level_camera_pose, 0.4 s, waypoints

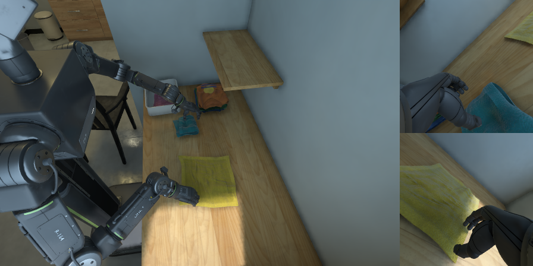R -40 826 303, 0 100 0, 100 0 1, 40, tips 13 13 105, 18 66 105, 3 65 105, -10 66 102, -23 68 92. L -33 794 735, 0 100 0, -99 0 -17, 58, tips 13 -4 105, 18 -75 105, 3 -75 105, -10 -75 102, -23 -77 91. Base. Camera 864, 1 78 62, 100 -2 0
R490707326500600500600500501040t500500500i500500500m500500500r500500500l500500500 L492699434500600500401500483058t500500500i500500500m500500500r500500500l500500500 B500500500

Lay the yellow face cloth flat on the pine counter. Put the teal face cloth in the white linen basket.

R490707326500600499600500501040m500501499 L488700433500600500401500483044t500492500i500505500m500503500r500502500l500503501
